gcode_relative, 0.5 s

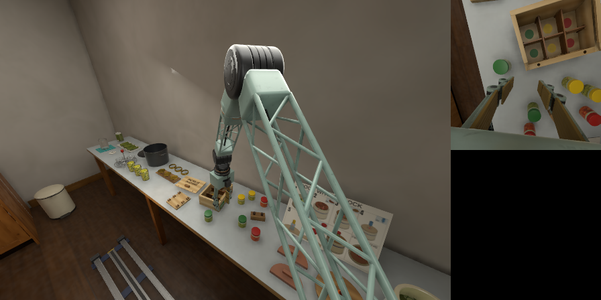R 762 228 111, 0 0 -100, 64 -77 0, 72. Base. Head 0 27. Camera 72 210 830, 89 0 -45, 0 -100 0

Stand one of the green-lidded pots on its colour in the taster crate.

G91 G1 X-4.3 Y21.2 Z9.1 A0.0 B0.0 C-3.3 S71.7
